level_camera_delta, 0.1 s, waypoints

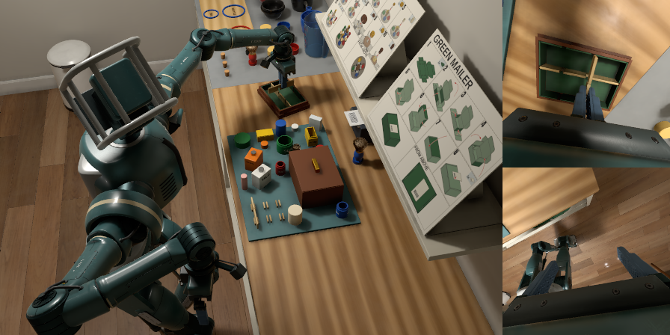R -144 1123 665, 0 100 0, -4 0 -100, 110. L 70 1326 1681, 1 100 0, -44 1 90, 4. Base. Camera 2242, -3 73 69, 100 4 0

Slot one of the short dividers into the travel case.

R500500500 L500505499500500500496 B500501500
